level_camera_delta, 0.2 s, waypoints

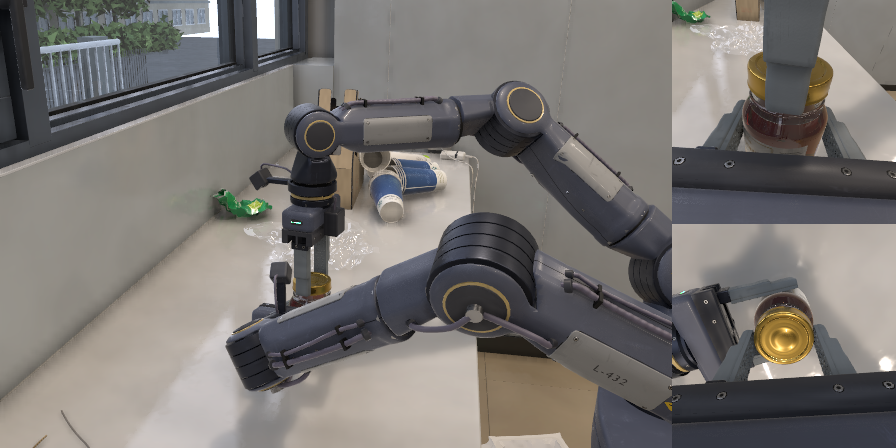R -31 394 894, 0 100 0, 36 0 93, 57. L -29 452 904, 26 21 94, 96 0 -26, 69. Camera 1331, 0 32 95, 100 -1 0

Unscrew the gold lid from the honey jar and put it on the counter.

R500494500500486500490 L500498500500500500490
